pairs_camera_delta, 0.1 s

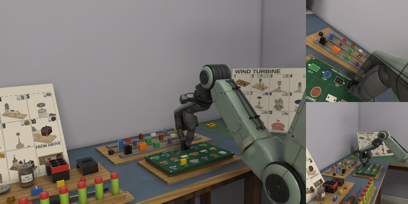R 110 129 928, 1 97 23, -42 -20 88, 3, tips 19 40 148, 22 70 150, 9 54 76, -13 51 67. Base. Camera 1104, -4 -98 -18

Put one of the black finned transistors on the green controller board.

position x=+0 y=+1 z=+0 grip=-3 thumb thumb_x=+4 thumb_y=+29 thumb_z=-12 index index_x=+6 index_y=-30 index_z=-13 middle middle_x=+0 middle_y=-1 middle_z=+2 ring ring_x=+0 ring_y=-1 ring_z=+1 | base forward=+0 left=+0 turn_left=+0.0
